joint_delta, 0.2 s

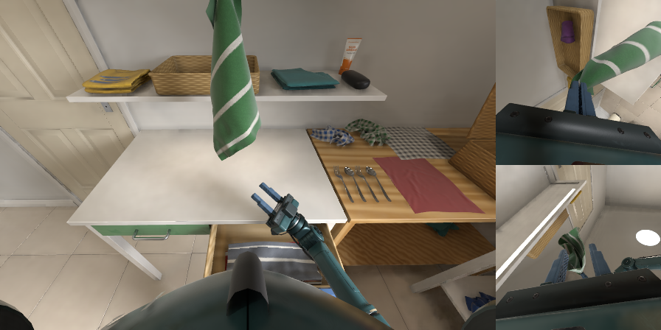R joints 0 10 -19 84 145 -54 -128, 449 -37 977, 46 74 49, -85 53 0, 39. L joints 131 0 -88 60 74 -105 -43, 548 27 1433, 70 33 -64, -71 20 -67, 2. Torso joints 470. Base. Head 0 43. Camera 112 0 1403, 73 0 -68, 0 -100 0

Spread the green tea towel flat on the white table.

L500500500500500500500498 B500500500 E501499
